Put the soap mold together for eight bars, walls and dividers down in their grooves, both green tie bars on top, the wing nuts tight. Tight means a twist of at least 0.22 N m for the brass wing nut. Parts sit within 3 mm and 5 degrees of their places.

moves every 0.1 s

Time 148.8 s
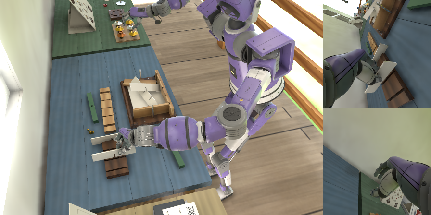C543 R453677609448582523415448496040t515519624i524574626m506574626r490540566e559627639 L458720424447584485527500404000t515464624i524450626m506449626r490459559e559663408

hold
hold
Li498507497r500501502
hold
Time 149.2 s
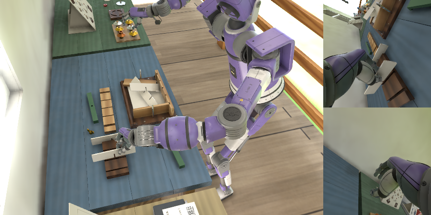C543 R453677609448582523415448496040t515519624i524574626m506574626r490540566e559627639 L458720424447584485527500404000t515463624i524449626m506449626r490459558e559662408

hold
Lr500501502
hold
Lr500501501
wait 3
L500487501
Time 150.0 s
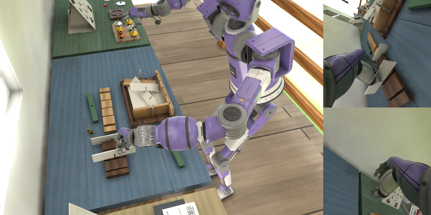C543 R453677609448582523415448496040t515519624i524574626m506574626r490540566e559627639 L458720424447584485527500404000t515463624i524449626m506449626r490460560e559662408

L501475503
L505465512e507478491
L511466525e510476490
L516472537501501500500e512479490
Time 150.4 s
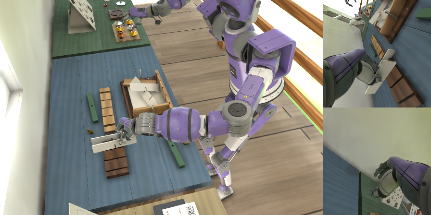C543 R453677609448582523415448496040t515519624i524574626m506574626r490540566e559627639 L460707429447584485527500404000t515463624i524449626m506449626r490460560e562655405

L518484544e510485493
L519490547501501500500e506487496
L519490548501501501500e503486498
L521494550e499487500
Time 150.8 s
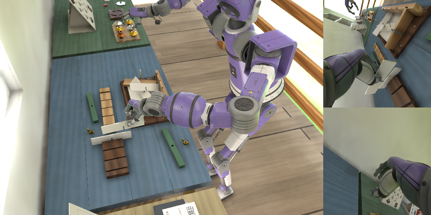C543 R453677609448582523415448496040t515519624i524574626m506574626r490540566e559627639 L467702446447583486526501403000t515463624i524449626m506449626r490460560e564648403

L521496549501501500500e495488502
L520497549502501501500e492490504
L520500548e489495506
L520503548501501500500e487504508
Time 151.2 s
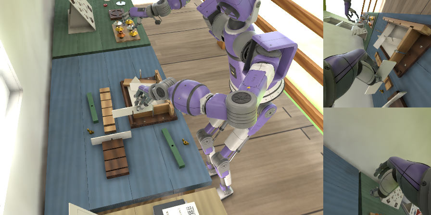C543 R453677609448582523415448496040t515519624i524574626m506574626r490540566e559627639 L476701469445583488525502403000t515463624i524449626m506449626r490460560e561644405

L520505549501501500500e484511510
L520507548
L520509548501501500500
L519508548502501501500
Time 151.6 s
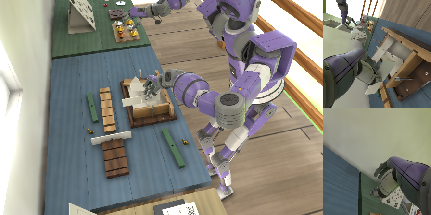C543 R453677609448582523415448496040t515519624i524574626m506574626r490540566e559627639 L483703488445583489524503403000t515463624i524449626m506449626r490460560e554651410

L519510545
L515514535
L509516522
L504511510
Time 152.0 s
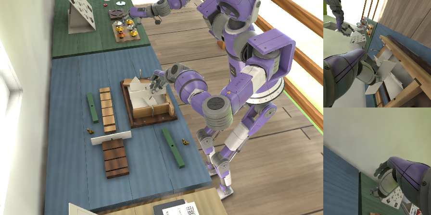C543 R453677609448582523415448496040t515519624i524574626m506574626r490540566e559627639 L490709505444583491523505403000t515463624i524449626m506449626r490460560e547661417

hold
hold
L501504499500500501500
L501507499
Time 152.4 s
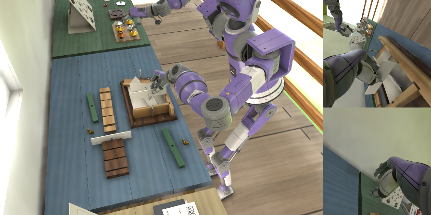C543 R453677609448582523415448496040t515519624i524574626m506574626r490540566e559627639 L490710506444582491523505403000t515463624i524449626m506449626r490460560e547662417

L500509500
L500511500
L500514500
L500517500
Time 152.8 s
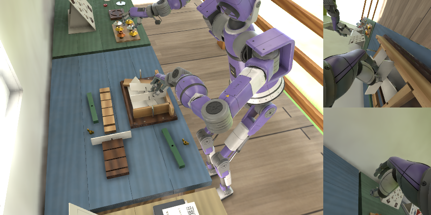C543 R453677609448582523415448496040t515519624i524574626m506574626r490540566e559627639 L490714506443582491523505403000t514463624i524449626m506449626r490460560e548666417

L500520499500500500500
L500522499
L500519499
L500515499
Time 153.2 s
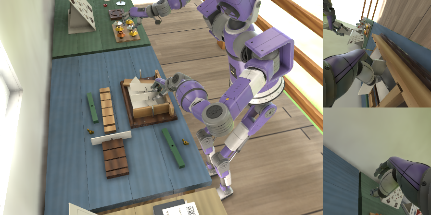C543 R453677609448582523415448496040t515519624i524574626m506574626r490540566e559627639 L490721506443582491523505403000t512463624i523450625m506449626r490460560e549670418

L500510500r500501501
L501508500i499504498
Lt505493498m500504498
Li499503499r501501502
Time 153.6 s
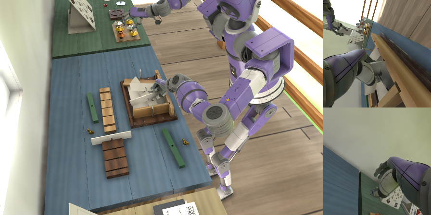C543 R453677609448582523415448496040t515519624i524574626m506574626r490540566e559627639 L490722506442581491522505403000t510463624i523451625m506449626r490461560e550671418

L501507500r501500503
L501501500i499502499e498495499
L501494499
L500487500r500502501
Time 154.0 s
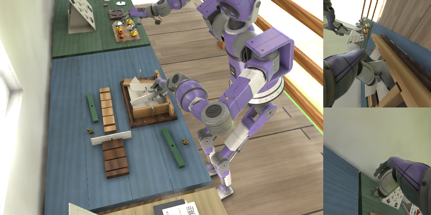C543 R453677609448582523415448496040t515519624i524574626m506574626r490540566e559627639 L490720506443582491523505403000t512463624i523450625m506448626r491461562e549669418

L500481500r499502499
L500480500t502493498r499502499
L500482500r499502499
L500490500t500494498i500502499r500501501
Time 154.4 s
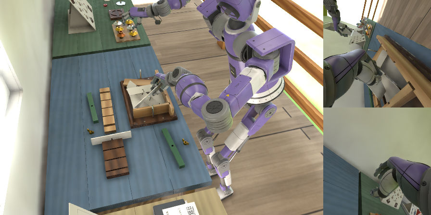C543 R453677609448582523415448496040t515519624i524574626m506574626r490540566e559627639 L490713506443582491523505403000t514462623i523452624m506449626r489464561e548664417

Lt499495498m500503498r501501502
hold
hold
L500496500
